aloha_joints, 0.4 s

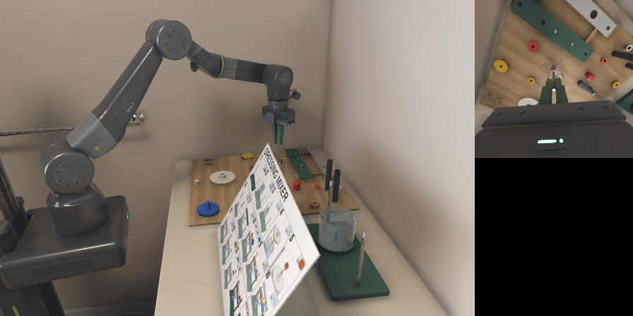R joints -20 56 50 0 74 -10, 706 166 139, 0 0 -100, 50 -86 0, 7. Torso joints 531. Base. Camera 332 -893 632, 19 88 -44, 97 -23 -5
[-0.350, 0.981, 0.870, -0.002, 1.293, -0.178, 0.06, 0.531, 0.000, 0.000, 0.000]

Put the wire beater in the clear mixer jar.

[-0.281, 0.905, 0.833, -0.002, 1.407, -0.247, 0.00, 0.531, 0.000, 0.000, 0.000]
